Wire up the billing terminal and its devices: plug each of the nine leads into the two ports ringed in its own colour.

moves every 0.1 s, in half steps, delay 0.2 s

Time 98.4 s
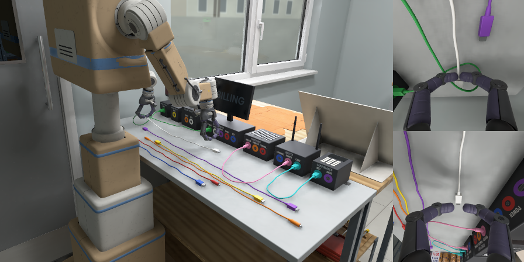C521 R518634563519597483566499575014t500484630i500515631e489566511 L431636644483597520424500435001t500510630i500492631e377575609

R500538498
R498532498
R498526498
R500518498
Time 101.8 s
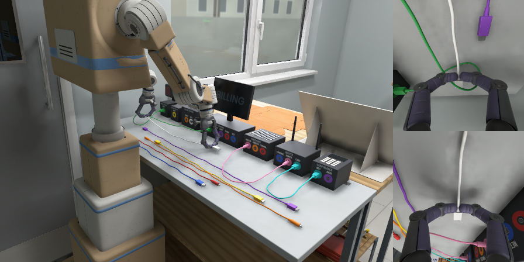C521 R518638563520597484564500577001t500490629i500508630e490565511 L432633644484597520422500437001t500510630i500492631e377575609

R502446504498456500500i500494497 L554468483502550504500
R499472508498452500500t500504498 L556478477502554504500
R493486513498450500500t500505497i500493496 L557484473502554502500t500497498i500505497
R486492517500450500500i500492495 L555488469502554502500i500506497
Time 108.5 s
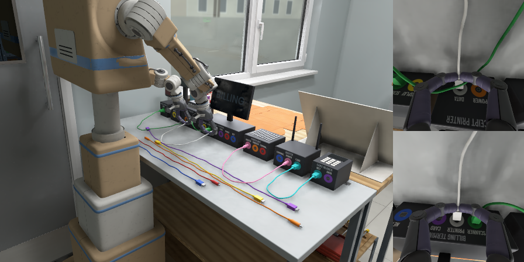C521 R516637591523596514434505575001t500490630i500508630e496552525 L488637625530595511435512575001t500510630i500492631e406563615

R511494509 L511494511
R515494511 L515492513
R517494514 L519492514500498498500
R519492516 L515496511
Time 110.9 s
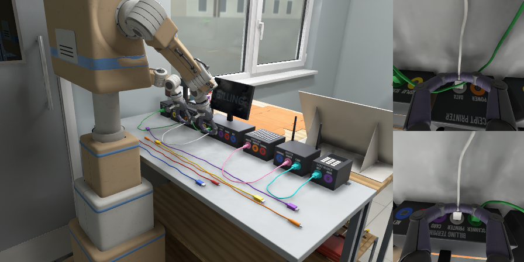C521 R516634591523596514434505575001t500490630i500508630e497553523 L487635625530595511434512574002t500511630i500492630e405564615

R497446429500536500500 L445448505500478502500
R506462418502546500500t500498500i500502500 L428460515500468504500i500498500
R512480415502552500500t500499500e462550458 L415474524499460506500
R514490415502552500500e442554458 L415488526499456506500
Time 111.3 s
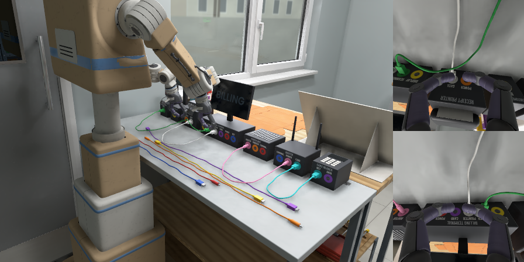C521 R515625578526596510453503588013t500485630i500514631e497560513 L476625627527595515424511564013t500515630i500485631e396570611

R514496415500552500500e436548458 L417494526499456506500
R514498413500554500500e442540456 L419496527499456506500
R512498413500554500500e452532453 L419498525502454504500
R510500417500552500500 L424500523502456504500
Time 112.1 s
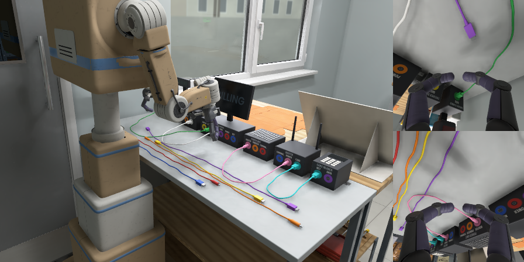C521 R523625539525596490535500594014t500484630i500515631e476575495 L438625640504597525400505498014t500516630i500485631e376577602

R514508411502552500500 L417510526500458504500
R514510413500548500500 L423510525500462504500
R514514419500542500500 L432512522502468504500
R510512433500532500500 L448510517502478504500
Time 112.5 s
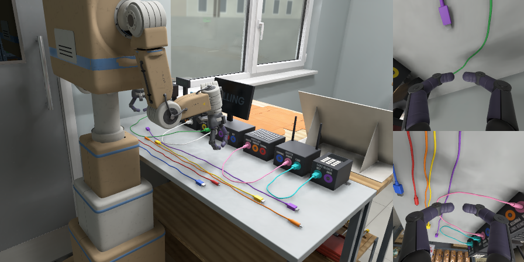C521 R525627522520597484564500577014t500484630i500515631e471577486 L423627645495597524404503471014t500516630i500485631e367577600

R507508450500522498500 L465506513500486502500
R504504474500512498500 L479502506
R501500492
hold
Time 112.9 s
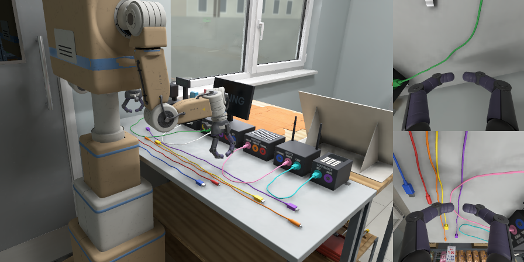C521 R527629511517597481577499564014t500484630i500515631e470578481 L414629648491597523409501459014t500516630i500485631e363577599

hold
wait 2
B500494500
B500483500
B500471500
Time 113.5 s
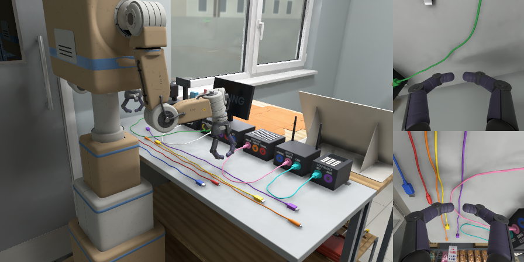C521 R528629511517597481577499564014t500484630i500515631e471578480 L415629648491597523409501460014t500516630i500485631e364577599

B500461500
B500453500
B500445500
B500440500
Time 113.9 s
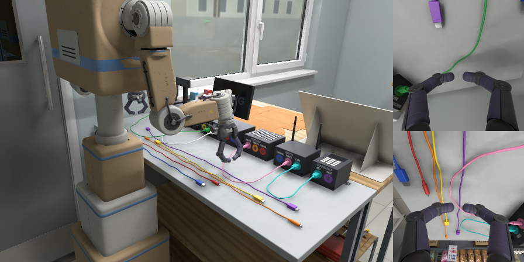C521 R538629498517597481577499564014t500484630i500515631e481578468 L425629635491597524409501460014t500516630i500485631e374577586

B500437500
B500438500
B500440500
B501445500
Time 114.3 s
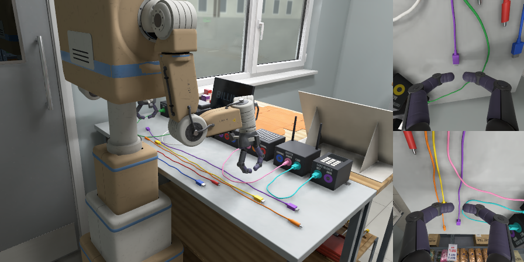C521 R556629477517597481577499564014t500484630i500515631e499578447 L443629614491597524409501460014t500516630i500485631e392577566

L496500502500498500500 B501450500
B500459500
L496498504500500500500 B499468500
L496498502 B500480500
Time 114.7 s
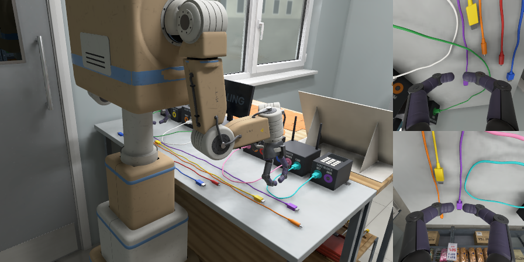C521 R569629462517597481577499564014t500484630i500515631e513578431 L456629599490597524409501459014t500516630i500485631e406577549

hold
hold
hold
hold
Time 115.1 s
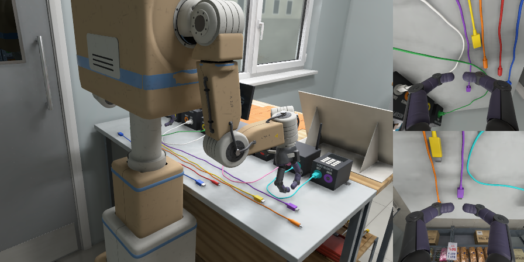C521 R574629457517597481577499564014t500484630i500515631e516578427 L461629593490597524409501459014t500516630i500485631e409577546

hold
L500496496
hold
hold
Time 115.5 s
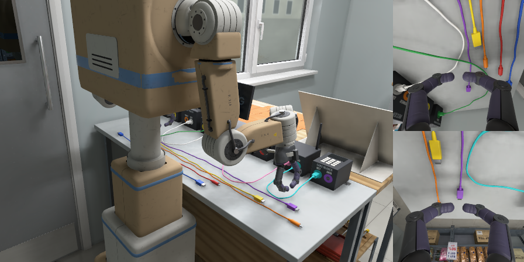C521 R573629457517597481577499564014t500484630i500515631e516578427 L460629594490597524409501459014t500516630i500485631e409577546

R498500500 L487500513
R500502502 L471500529
R500504502 L456502546
R500504502500498500500 L446504557
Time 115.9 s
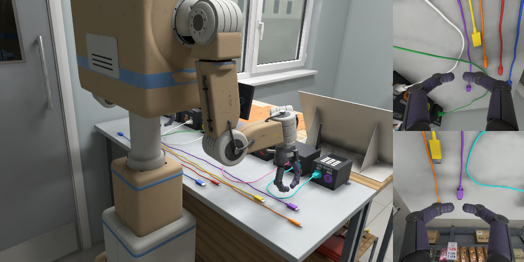C521 R573630457517597481577499564014t500484630i500515631e516578426 L457629597490597524409501459014t500516630i500485631e409577545

R500504504 L442506563
R500502504 L444504561
R500502502500500502500 L451502554
R500502502 L462500543
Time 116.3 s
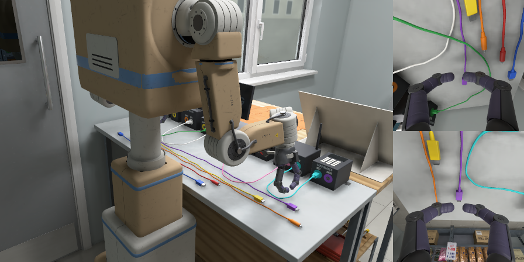C521 R574631458517597481576499565014t500484630i500515631e518577426 L447631609490597523409501459014t500516630i500485631e408577547

R500502502 L473500530502500502500
L480500518
L489498509
R500498498 L496496502
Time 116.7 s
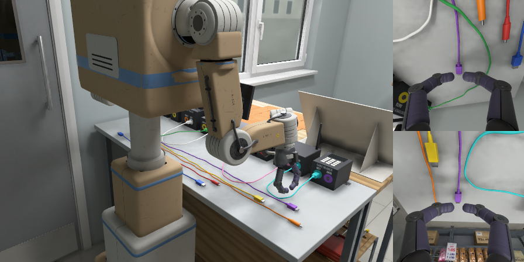C521 R574632459516597481576500565014t500484630i500515631e519577426 L439632618490597524409500459014t500516630i500485631e407576550

hold
hold
hold
R496516500 L502514498500502500500
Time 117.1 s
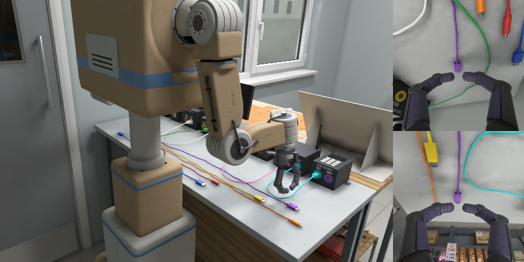C521 R574632459516597481576500565014t500484630i500515631e519577426 L439632618490597524409500459014t500516630i500485631e407576550

R494532501498498498500 L504532498500504500500
R496538500 L504538498
R498540500 L502538498
R498534500 L500532498
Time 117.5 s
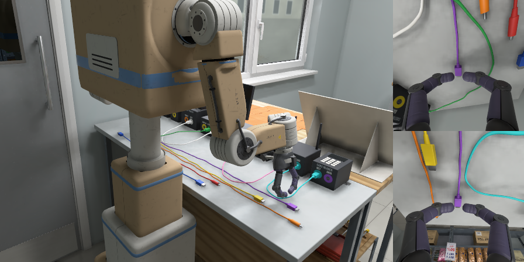C521 R573638459518596479576500565014t500484630i500515631e523576422 L440638618490597524408500461014t500516630i500485631e405575553

R498528498 L498526498
R500520498 L498518498
R500512498 L498512498
R498504498
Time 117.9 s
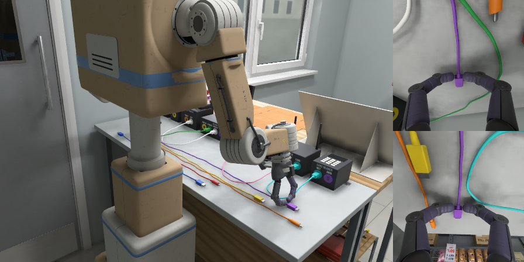C521 R573645459518596479576500565014t500484630i500515631e528575419 L440645618490597524408500461014t500516630i500485631e403574555

L500500498
hold
hold
Ri500501501 Li500499501
Rt500499501 Lt500501501
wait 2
Rt500504501i500496501 Lt500495501i500504501
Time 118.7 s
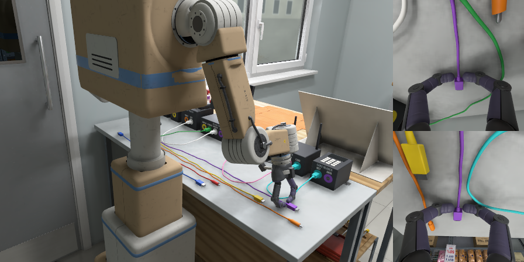C521 R573645459518596480576500565013t500485630i500515630e528575419 L440645618490597524408500461013t500516630i500486630e403574555

hold
Rt500504500i500495500 Li500505500
Rt500503500i500495500 Lt500497500i500505500
Rt500503500i500495500 Lt500497500i500505500
Rt500498500i500500501 Lt500502500i500501500
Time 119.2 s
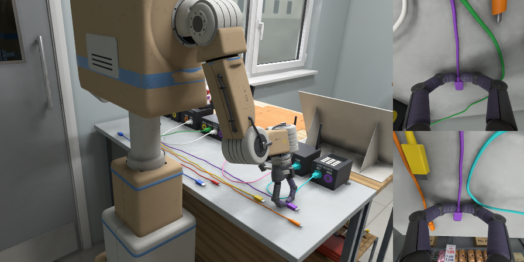C521 R573645459518596480576500565004t500489629i500510630e528575419 L440645618490597524408500461003t500510630i500490630e403574555

Rt500500499i500497499 Lt500499499i500504498
Rt500503498i500494497 Lt500497498i500507496
Rt500505498i500492496 Lt500495498i500508496
Lt500495498
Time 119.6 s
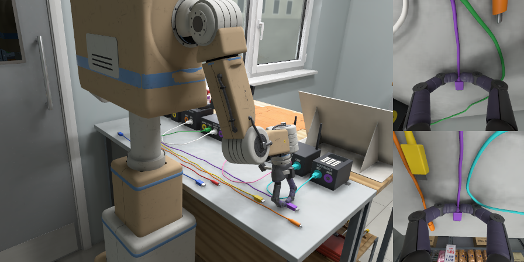C521 R573646459518596480576500565002t500489629i500508630e528575419 L440645618490597524408500461002t500510629i500492630e403574555

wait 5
L498498500
R500496498 L498496500
R500492498 L498490498
R500474500t500503499i500495498 L502474496500502500500t500497498i500505497
R504448502500498500500t500501500i500497499 L509450495500504500500t500498499i500503498
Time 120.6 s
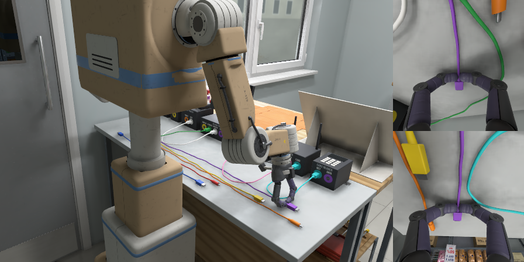C521 R573645459517596480576500565001t500490629i500508630e528575419 L440645618490597524408500461001t500510629i500492630e403574555

R520432500500488500500t500502499 L527432488500510500500
R542426498500472500500t500503499i500495498 L558426479500522500500i500505498
R562436498498458500500t500504498i500494497 L587434468500532500500i500506497
R572460501498450500500 L604458459500540500500t500497498
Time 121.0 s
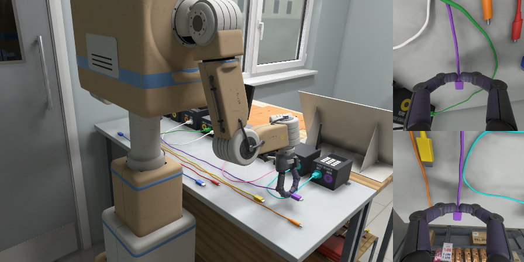C521 R578632459519597483569499573001t500490630i500508631e522577426 L446632616492597525405500469001t500510630i500492630e409576551

R568480504498448500500 L607480454500542502500t500496498i500507496
R556486507498446500500i500495497 L603488449500544500500i500508496
R541490510500444500500t500502499i500496498 L593492446498544500500t500495497
R529494515500444500500 L588494442498544500500t500496498i500507497
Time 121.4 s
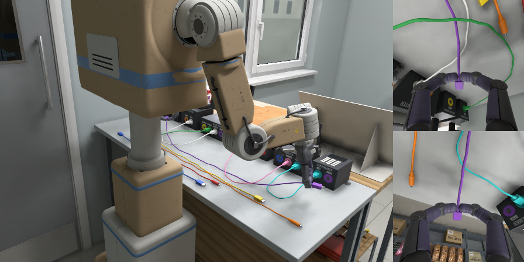C521 R594626461525597491530501595001t500490630i500508631e531574429 L472626605501596526400500504001t500510630i500492630e418576552

R520496518500444500500 L586496440498546498500i500506497
R516496520500446500500 L584498439498546498500i500507496
R512498521500446500500e521490490 L580502439498544498500i500506497
R510502521500444500500e521490488 L578504441500544498500
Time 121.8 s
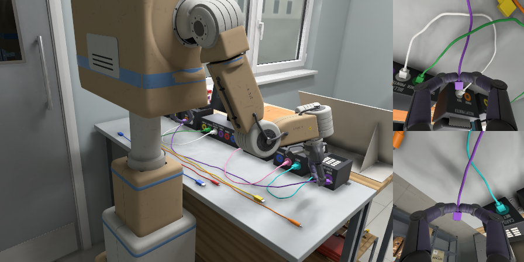C521 R598626465526597501494501600001t500490630i500508631e538571427 L489626593508597524406500534001t500510630i500493631e426575552

R508508523502446500500 L573508445500542500500
R508514525502448500500 L573514449498542500500i500507496
R512520523500454500500t500503498i500495497 L566522460498538498500t500495497i500508495
R514528521500462500500t500504498i500494497 L557528471498532498500
